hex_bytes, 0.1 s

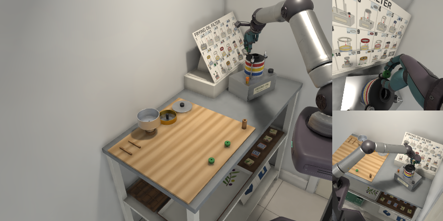R 399 661 1438, 1 100 -2, 0 2 100, 31, tips 15 24 124, 24 70 125, 6 70 125, -10 40 66, -21 39 60. Base. Camera 1769, -5 59 81, 100 8 0

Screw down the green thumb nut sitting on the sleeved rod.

8068047FB8088015B1B4C7FA81D8038037F08008017E3801800800800800800800800800800
